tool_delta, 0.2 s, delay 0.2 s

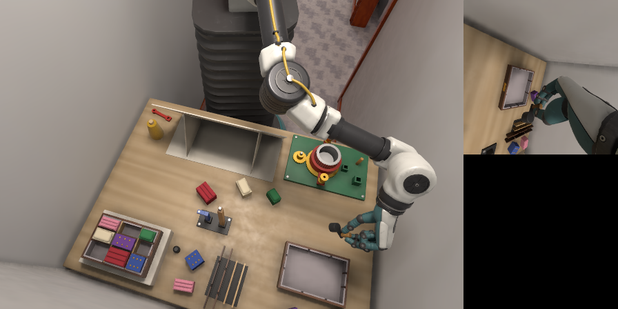R 293 714 123, -65 76 -5, 49 36 -79, 5, tips 16 35 125, 24 55 125, 7 55 125, -10 43 56, -22 42 51. Base. Camera 953, 0 90 44, 100 1 0

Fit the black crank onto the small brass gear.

R509496508503499493495t498515495i499496498m499490495r500500500l501499501 B500500500
